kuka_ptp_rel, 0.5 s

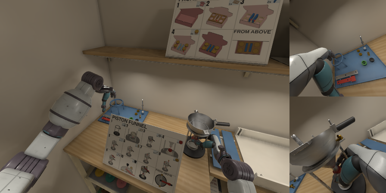R joints 5 11 11 118 32 -47 54, 643 -265 94, 56 68 -47, 77 -63 0, 28, tips 22 33 153, 30 82 154, 6 80 154. L joints 52 36 -21 97 34 -89 18, 780 331 228, 0 7 -100, -100 3 1, 119, tips 22 30 142, 30 -146 143, 5 -146 144. Torso joints 553. Base. Camera 139 9 695, 85 9 -52, 10 -99 0

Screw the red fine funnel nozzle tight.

R: PTP_REL {A1 7.06, A2 10.22, A3 0.42, A4 -12.53, A5 36.37, A6 -10.76, A7 -28.95}
R: GRIP(12.6)
R: SET_thumb({thumb_x 0.0, thumb_y 1.6, thumb_z -0.4})
R: SET_index({index_x -0.8, index_y -1.4, index_z -0.7})
R: SET_middle({middle_x -0.2, middle_y -1.5, middle_z -0.5})
L: PTP_REL {A1 -0.13, A2 -0.01, A3 -0.02, A4 -0.21, A5 0.02, A6 0.16, A7 -0.08}
